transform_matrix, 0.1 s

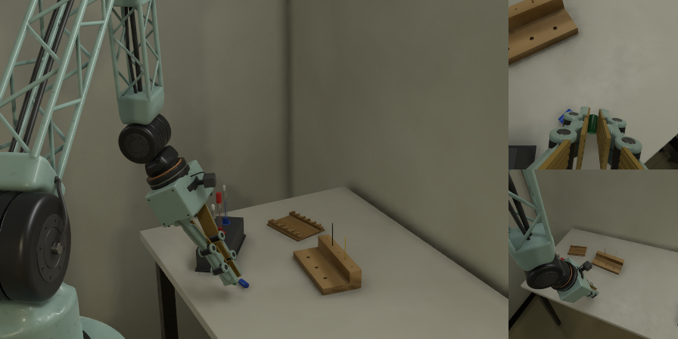R 432 -472 61, -25 -39 -88, -73 68 -10, 12. Base. Camera -929 69 895, 84 -38 -38, -42 -91 -3
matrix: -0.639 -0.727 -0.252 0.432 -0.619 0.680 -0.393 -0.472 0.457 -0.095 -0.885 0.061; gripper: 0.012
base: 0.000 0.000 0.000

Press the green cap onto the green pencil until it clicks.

matrix: -0.731 -0.670 -0.128 0.444 -0.612 0.727 -0.310 -0.475 0.301 -0.148 -0.942 0.079; gripper: 0.000
